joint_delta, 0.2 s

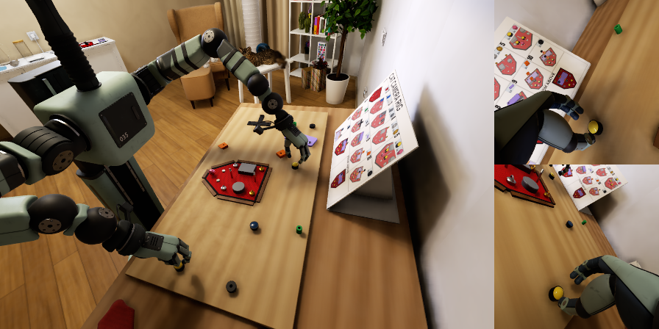R joints 152 73 20 130 41 11 -64, 429 -291 62, 0 0 -100, 94 34 0, 33, tips 13 17 104, 20 62 105, 5 62 105, -8 34 56. L joints 116 21 39 79 24 -6 -43, 644 147 59, 0 0 -100, -94 34 0, 33, tips 12 -16 105, 20 -62 105, 6 -62 106, -9 -34 55. Torso joints 654. Base. Camera 743 -467 590, -32 68 -66, 94 32 -11

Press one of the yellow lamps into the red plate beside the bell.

R465504491497467525478501t500500500i500499500m500500500r499500500 L478496496492486513498499t500500500i500501500m500500500r500500500 B500500500
